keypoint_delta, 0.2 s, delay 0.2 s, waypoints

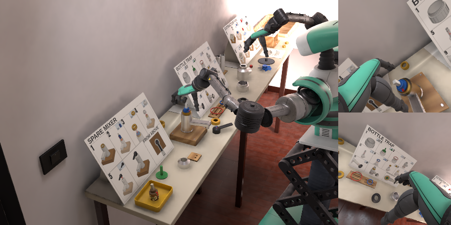R 411 747 1821, 0 100 0, -78 0 62, 96, tips 15 -12 123, 21 106 124, 4 106 125, -13 107 122, -28 104 102. L 49 902 1575, -7 100 4, 87 8 -49, 96, tips 15 11 123, 23 -102 126, 6 -105 125, -10 -40 65, -21 -39 57. Camera 1071, -2 51 86, 100 3 0

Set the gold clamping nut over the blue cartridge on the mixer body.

R500500500499500498500500500 L500490500496500502504500498t500502500i500496499m500499500r500500500l500500503
